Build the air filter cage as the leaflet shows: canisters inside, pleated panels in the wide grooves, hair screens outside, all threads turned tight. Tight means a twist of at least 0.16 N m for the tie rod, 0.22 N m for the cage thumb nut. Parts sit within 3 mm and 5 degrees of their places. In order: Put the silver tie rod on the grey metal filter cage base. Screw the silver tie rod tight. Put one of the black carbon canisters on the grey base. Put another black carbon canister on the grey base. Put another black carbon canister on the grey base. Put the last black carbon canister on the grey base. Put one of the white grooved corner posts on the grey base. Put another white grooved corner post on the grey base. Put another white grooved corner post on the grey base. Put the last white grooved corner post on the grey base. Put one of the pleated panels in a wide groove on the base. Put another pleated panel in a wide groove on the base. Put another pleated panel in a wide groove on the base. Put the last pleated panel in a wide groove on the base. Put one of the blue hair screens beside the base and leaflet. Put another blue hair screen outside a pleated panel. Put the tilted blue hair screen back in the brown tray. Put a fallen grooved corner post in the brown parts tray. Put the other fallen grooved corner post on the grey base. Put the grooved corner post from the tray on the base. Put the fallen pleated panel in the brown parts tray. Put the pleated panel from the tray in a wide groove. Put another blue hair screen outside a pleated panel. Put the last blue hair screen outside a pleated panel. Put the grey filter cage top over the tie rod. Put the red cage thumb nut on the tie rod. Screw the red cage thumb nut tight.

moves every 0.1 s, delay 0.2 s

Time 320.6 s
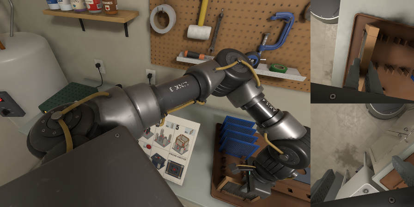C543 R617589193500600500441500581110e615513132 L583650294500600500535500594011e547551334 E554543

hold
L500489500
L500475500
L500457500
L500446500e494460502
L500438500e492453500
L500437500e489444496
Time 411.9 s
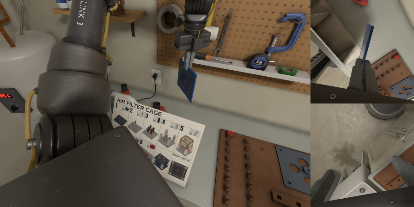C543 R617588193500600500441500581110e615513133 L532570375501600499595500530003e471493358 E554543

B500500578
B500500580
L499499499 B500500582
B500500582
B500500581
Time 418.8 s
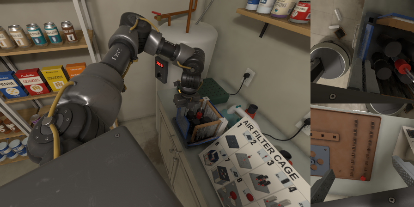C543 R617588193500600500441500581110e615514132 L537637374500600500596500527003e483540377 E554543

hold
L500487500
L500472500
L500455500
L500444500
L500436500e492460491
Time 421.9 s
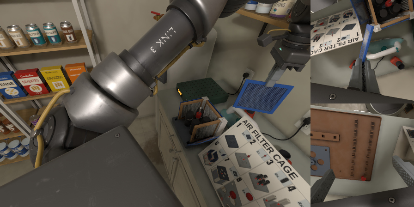C543 R617588193500600500441500581110e614514131 L594570347500600500530500596003e533501328 E554543

B500500454
B500500447
B500500441
R500500499 L500499500 B500500434
R499499499 B500500429
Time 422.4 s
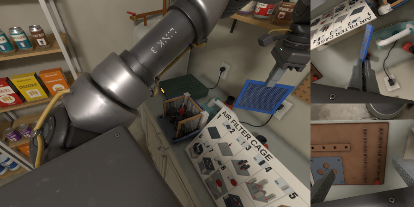C543 R617588193500600500441500581110e613514129 L595570347500600500530500596003e535501327 E554543

L500499499 B500500425
B500500422
B500500419
B500500419
B500500420
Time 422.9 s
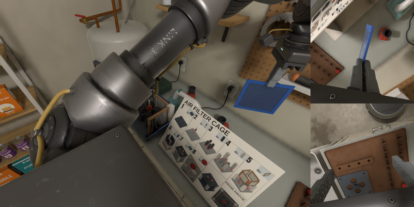C543 R617588192500600500441500581110e612514128 L595570347500600500530500596003e536501326 E554543

B500500422
B500500423
B500500428
B500500432
L499500500 B500500438
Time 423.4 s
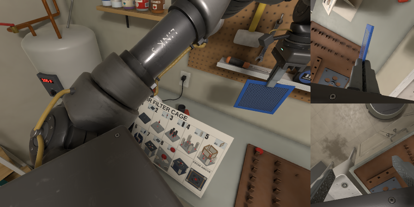C543 R617588192500600500441500581110e612514128 L595570347500600500530500596003e536501326 E554543

B500500445
B500500452
L498500502 B500500460
R500500502 B500500469
R500500502 B500500479
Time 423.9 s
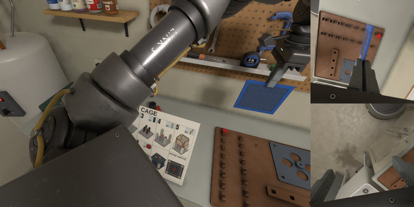C543 R617588192500600500441500581110e613514130 L595570347500600500530500596003e534501328 E554543

B500500488
L499500502
hold
hold
hold
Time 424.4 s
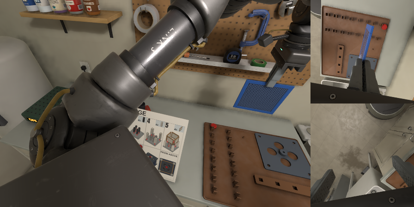C543 R617588193500600500441500581110e615514132 L595570347500600500530500596003e533501328 E554543

R500500500
hold
hold
hold
L498510502
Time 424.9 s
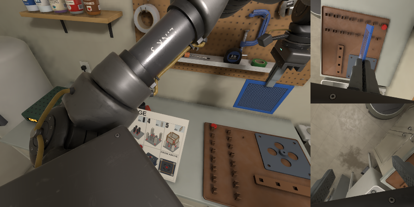C543 R617588193500600500441500581110e615514132 L595570347500600500530500596003e533501328 E554543

L496521503500499500500
L494536505
L493546508500498500500
L492554509
L492556508
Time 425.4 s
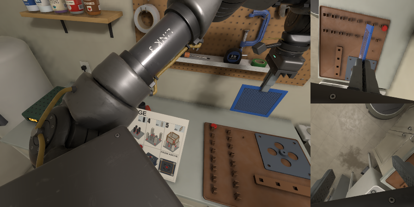C543 R617588193500600500441500581110e615514132 L593581349500600500529500596003e531507337 E554543

L492556506500499500500e496529523
L494556505e498530519
L497556503e502532514
L498556501e505535511
L499552500e506533507
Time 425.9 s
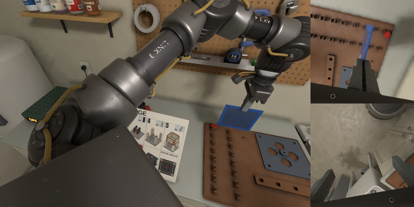C543 R617588193500600500441500581110e615514132 L590609352500600500527500596003e530523348 E554543

L500544500e505529505
L500532500e503521503
L500521500e501516503
L500510500
hold
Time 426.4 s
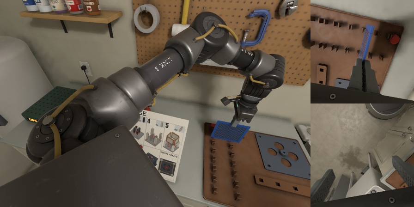C543 R617588193500600500441500581110e615514132 L589632352500600500527500596003e533537350 E554543

hold
hold
L499499499
L498499498
L498501498
L499504499
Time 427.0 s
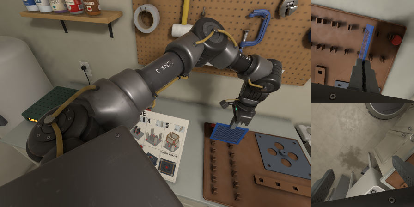C543 R617588193500600500441500581110e615514132 L589634352500600500527500596003e533538351 E554543

L500506499
L500506500
L500506500
L500506500
L500506500
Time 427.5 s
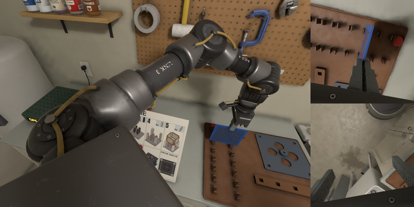C543 R617588193500600500441500581110e615514132 L589636352500600500527500596003e533539351 E554543

L500500500
hold
hold
hold
hold
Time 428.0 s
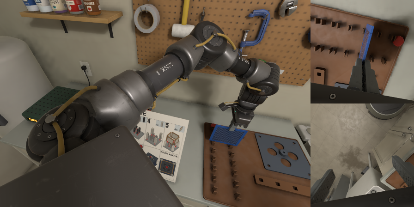C543 R617588193500600500441500581110e615514132 L589637352500600500527500596003e533540351 E554543

hold
L499494500
L499489500
L500490500
hold
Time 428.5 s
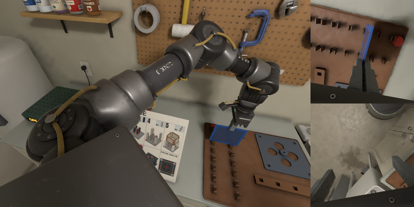C543 R617588193500600500441500581110e615514132 L589635352500600500527500596003e533538351 E554543

hold
hold
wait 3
L500500501
L501501502
L500503501
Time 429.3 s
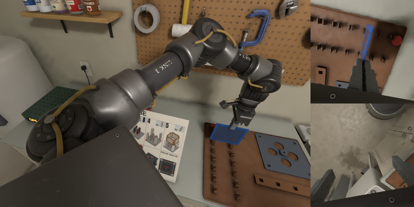C543 R617588193500600500441500581110e615514132 L589634352500600500527500596003e533538351 E554543

L500505500
L500506500
L500506500
L499507500
L499507500
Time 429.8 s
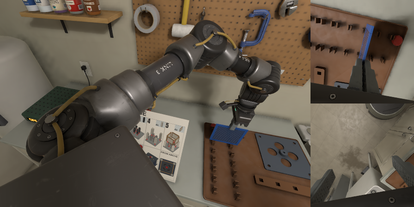C543 R617588193500600500441500581110e615514132 L589636352500600500527500596003e533540351 E554543

L500500500
hold
L500500501
hold
hold
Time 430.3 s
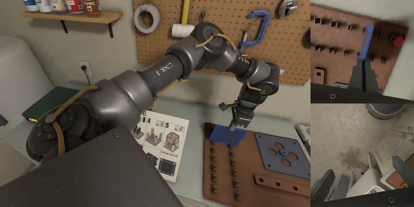C543 R617588193500600500441500581110e615514132 L589637352500600500527500596003e533540351 E554543

hold
L500499500
L500494500
L500489500
L499491500
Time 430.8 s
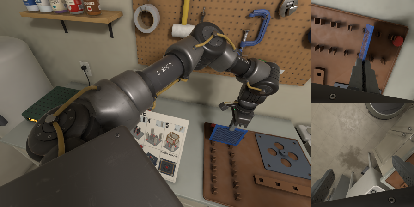C543 R617588193500600500441500581110e615514132 L589636352500600500527500596003e533540351 E554543

L499496500
L500499500
hold
hold
hold
hold
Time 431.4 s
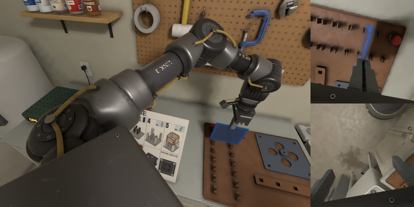C543 R617588193500600500441500581110e615514132 L589634352500600500527500596003e533538351 E554543

L499500498
L499500497
L500502498
L500504499
L500506500
L500506500
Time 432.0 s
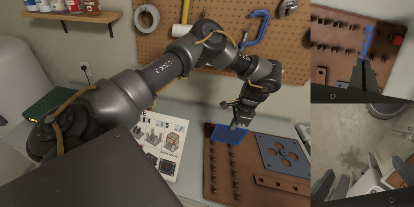C543 R617588193500600500441500581110e615514132 L589635351500600500527500596003e533539351 E554543

L500506500
L499506500
L499506500
L500506500
L500506500
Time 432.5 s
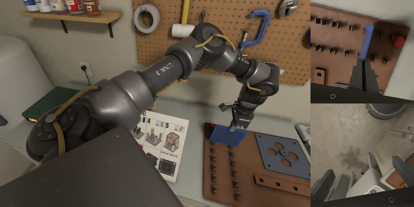C543 R617588193500600500441500581110e615514132 L589638351500600500527500596003e533541351 E554543

L500506500
L500506500
L500506500
L500506500
L500506500
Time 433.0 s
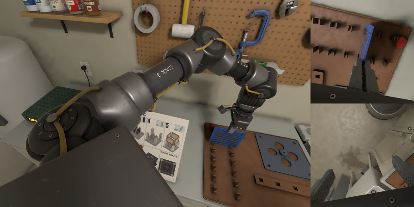C543 R617588193500600500441500581110e615514132 L589641351500600500527500596003e534543351 E554543

L500506500
L499506500
L499505500
L499503500
L500501500
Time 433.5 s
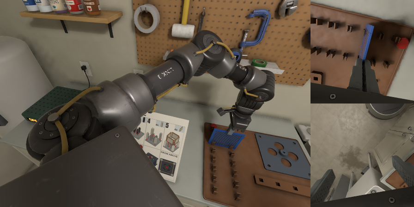C543 R617588193500600500441500581110e615514132 L589644351500600500527500596003e534546351 E554543

hold
hold
L500501500499500500523
hold
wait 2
L500495500
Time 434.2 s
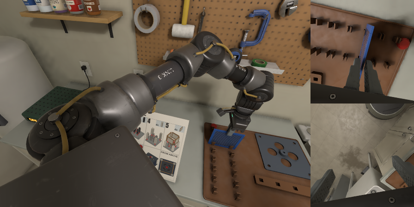C543 R617588193500600500441500581110e615514132 L589645351500600500527500596024e534546351 E554543

L500484500
L500469500
L499453500e493465500
L498441500500498500503
L493435498500493500500
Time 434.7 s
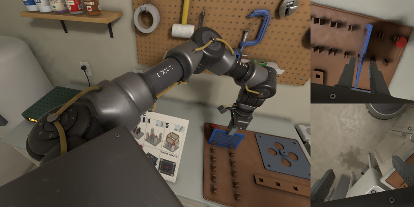C543 R617588193500600500441500581110e615514132 L589636351500600500527500596026e532538351 E554543

L485437496500488500500
L474441494500484500500
L462449493500482500500e462459511
L449461490500481501500e454463514
L441473487499481501500e449468515
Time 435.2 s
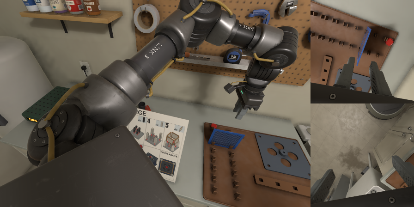C543 R617588193500600500441500581110e615514132 L582605350501600500509500600029e519518355 E554543

L436486486499481501500e447479518
L435494486499481501500e447488519
L436499486499481501500e450497518
L443501488499482500500e455501515
L456501491499485500500
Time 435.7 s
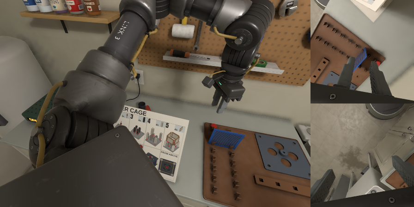C543 R617588193500600500441500581110e615514132 L552595343501600501476500597029e493508364 E554543

L471501493499490501500
L487501496499495501500
hold
hold
L500500500500500501500
